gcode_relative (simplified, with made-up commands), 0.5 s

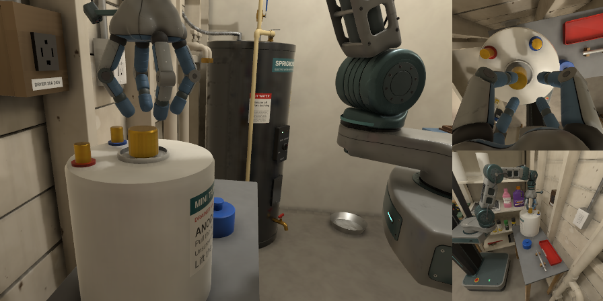R 548 198 327, -1 -1 -100, -61 -79 1, 56, tips 0 -38 157, 37 0 157, 0 37 157, -37 0 157. Camera 262 590 399, 36 -89 -29, -92 -38 4

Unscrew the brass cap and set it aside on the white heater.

G91 G1 X1.6 Y19.1 Z-38.2 A-0.1 B-0.2 C-1.8 S55.8
